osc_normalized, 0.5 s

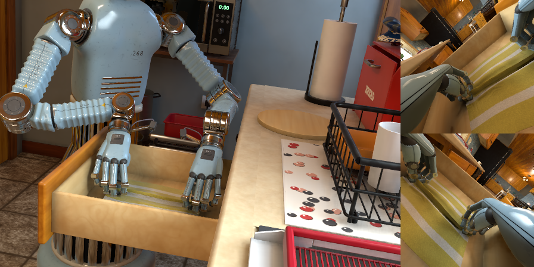R 480 -185 736, 3 3 -100, 81 -58 1, 0, tips 15 81 126, 26 90 127, 6 94 126, -11 90 122, -28 93 106. L 635 -45 736, 1 -1 -100, -70 71 -2, 0, tips 17 -81 126, 27 -93 127, 6 -92 128, -11 -90 122, -28 -93 106. Camera 1481 -730 1302, -74 59 -32, 59 80 11

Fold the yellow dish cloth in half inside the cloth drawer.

[-0.004, 0.000, 0.054, 0.000, 0.000, 0.000, 1.00, 0.000, 0.000, 0.000, 0.000, 0.000, 0.000, 0.000, 0.000, 0.000, 0.000, 0.000, 0.000, 0.000, 0.000, 0.000, 0.000, -0.001, 0.052, 0.000, 0.000, 0.000, 1.00, 0.000, 0.000, 0.000, 0.000, 0.000, 0.000, 0.000, 0.000, 0.000, 0.000, 0.000, 0.000, 0.000, 0.000, 0.000]
